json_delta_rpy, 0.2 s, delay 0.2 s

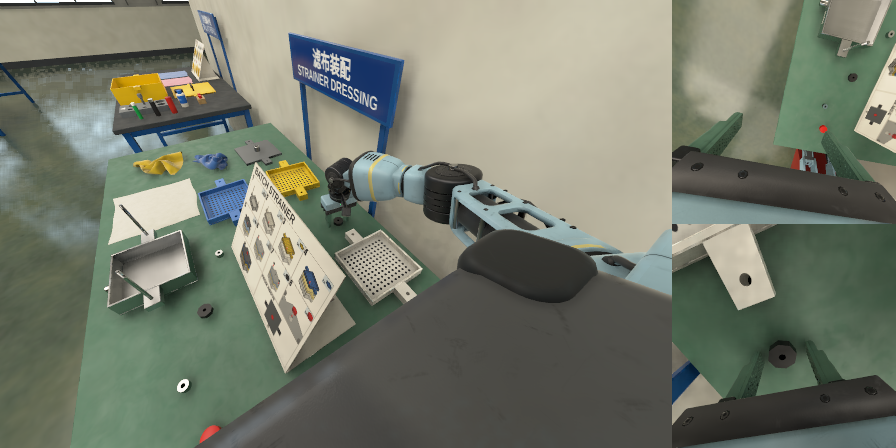R 629 -345 14, 8 0 -100, 9 100 1, 58. L 422 387 376, 0 0 -100, 0 -100 0, 110. Base. Head -32 46. Camera 146 -42 582, 59 -36 -72, -52 -85 0

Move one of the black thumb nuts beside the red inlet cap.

{"right": {"position": {"x": 0.0, "y": 0.4, "z": -0.2}, "grip": 0.46}}
